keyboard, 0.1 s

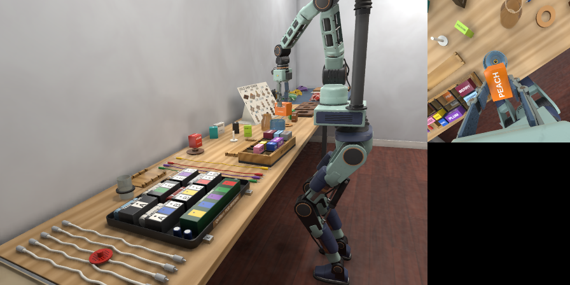R 376 262 1637, 1 100 1, 76 -2 65, 51. Base. Camera 1235, -2 28 96, 100 7 0

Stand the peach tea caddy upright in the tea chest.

> a17 r1 s23 e7 x6
